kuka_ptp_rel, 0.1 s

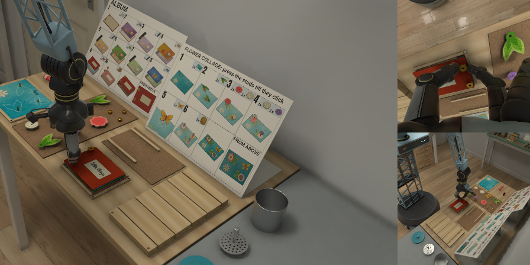R joints -2 58 2 103 -4 19 -53, 693 49 871, 0 2 -100, 50 87 1, 15, tips 0 -21 176, 30 124 157, 0 17 178, -30 124 157. Torso joints 701. Base. Camera 110 -757 1666, 67 45 -59, 61 -79 10

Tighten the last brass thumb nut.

GRIP(0.0)
SET_thumb({thumb_x 0.0, thumb_y 8.1, thumb_z -3.9})
SET_index({index_x 0.0, index_y -4.0, index_z 3.0})
SET_middle({middle_x 0.0, middle_y -12.0, middle_z -6.2})
SET_ring({ring_x 0.0, ring_y -3.0, ring_z 2.0})
